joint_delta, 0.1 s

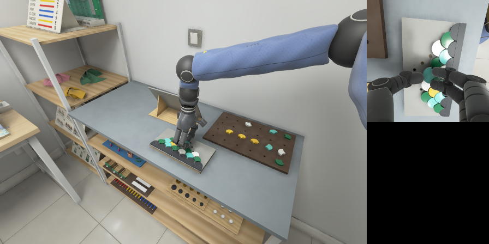R joints 104 14 -110 100 -70 13 22, 715 69 46, -5 2 -100, -90 44 5, 14, tips 0 -20 159, 15 17 161, -15 16 160. Torso joints 602. Camera 143 8 629, 78 10 -62, 13 -99 0

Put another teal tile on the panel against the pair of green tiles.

R501497498500499495502486t500503499i500497499m500496498
